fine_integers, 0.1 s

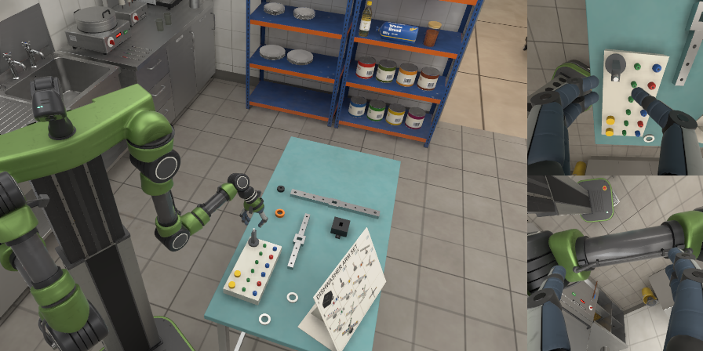R 254 -201 1659, 0 0 -100, 100 0 0, 126, tips 0 -75 146, 12 74 147, -12 74 147. L 114 607 1031, 0 0 -100, 88 48 0, 41, tips 0 30 146, 12 -29 146, -12 -29 147. Base. Camera 1049 -198 2451, -54 50 -68, 65 76 3
25355,-20138,165873,-22207,-22207,45,12610,0,-7486,14559,1151,7364,14674,-1151,7364,14674,11356,60738,103097,-16092,-26978,-19,4144,0,2992,14553,1152,-2873,14640,-1151,-2852,14689,0,0,0

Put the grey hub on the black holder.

25305,-20153,165880,-22207,-22207,44,12610,0,-7483,14560,1151,7360,14675,-1152,7360,14675,11318,60817,102329,-16061,-27005,-17,4117,0,2962,14545,1152,-2882,14634,-1151,-2860,14683,6,-9,-3
